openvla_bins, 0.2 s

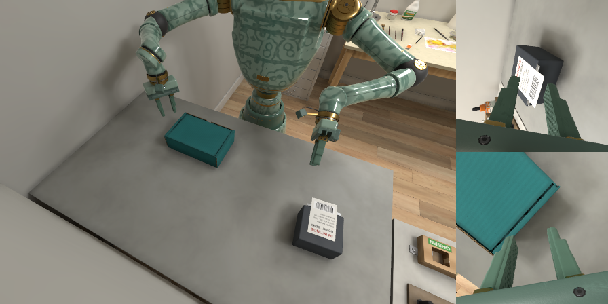R -230 -159 827, 6 71 70, -88 38 -30, 36. L 271 29 668, -30 95 -9, 17 14 97, 30. Base. Camera 707, 0 -60 -80

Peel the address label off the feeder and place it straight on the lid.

128 128 128 128 128 128 83 155 148 118 128 127 127 70 128 128 128
